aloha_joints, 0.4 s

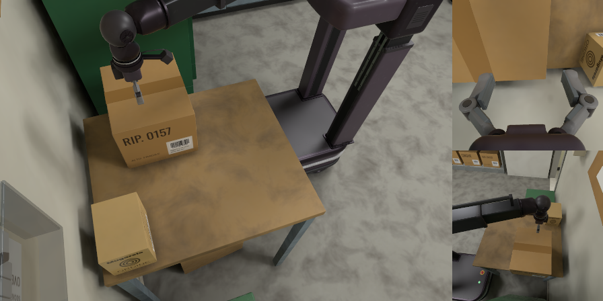R joints -21 149 128 0 -90 21, 755 274 301, 0 0 -100, 0 100 0, 70. Torso joints 746. Camera 737 892 935, -19 -50 -85, -95 32 2
[-0.370, 0.149, 0.128, 0.004, -1.572, 0.369, 1.00, 0.746]

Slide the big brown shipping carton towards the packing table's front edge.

[-0.256, 0.173, 0.152, 0.000, -1.571, 0.256, 1.00, 0.746]
